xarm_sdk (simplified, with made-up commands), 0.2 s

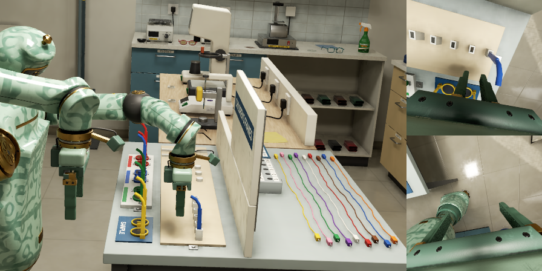R 286 -379 227, 0 0 -100, 0 -100 0, 110. L 516 -21 73, 1 0 -100, 1 -100 0, 26. Base. Camera 439 -1661 751, 7 96 -28, 100 -6 6
right.set_servo_cartesian([286.2, -378.8, 227.5, 179.9, -0.1, 0.1])
right.set_gripper_position(850)
left.set_servo_cartesian([516.0, -21.2, 72.8, -179.8, -0.6, 0.3])
left.set_gripper_position(201)
base.move(0.0, 0.0, 0.0)

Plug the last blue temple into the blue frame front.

right.set_servo_cartesian([286.3, -378.8, 227.4, 180.0, -0.1, 0.1])
left.set_servo_cartesian([532.3, -46.3, 63.2, -180.3, -1.5, 0.1])
base.move(0.0, -0.1, 0.0)
